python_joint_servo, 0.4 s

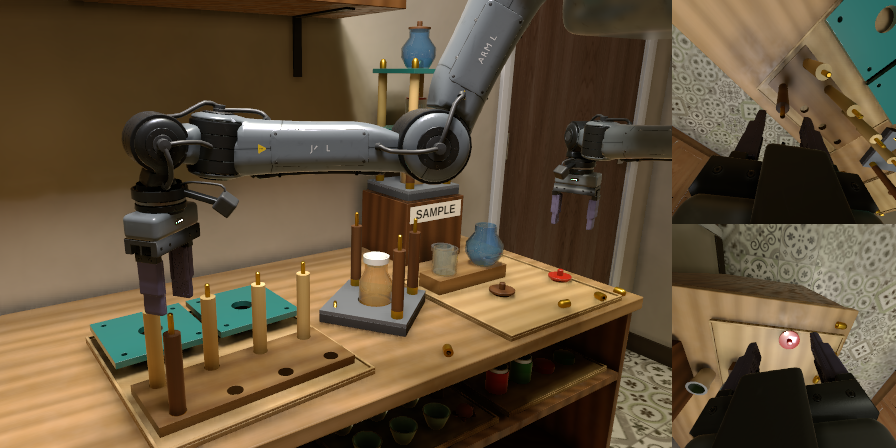R joints -21 -1 4 111 25 -91 42, 300 -300 944, 0 0 -100, -95 -31 0, 72. L joints 6 18 62 78 25 -98 -49, 223 707 1000, 0 -1 -100, 62 -78 1, 50. Torso joints 664. Base. Camera -466 886 1292, 81 -52 -27, -54 -84 1
right.servo_j([-0.360, -0.024, 0.072, 1.944, 0.444, -1.584, 0.734])
right.gripper.move(0.072)
left.servo_j([0.112, 0.317, 1.074, 1.354, 0.435, -1.706, -0.859])
left.gripper.move(0.050)
torso.move(0.664)
base.move(0.000, 0.000, 0.000)

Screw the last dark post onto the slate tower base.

left.servo_j([0.118, 0.314, 1.081, 1.332, 0.428, -1.676, -0.864])
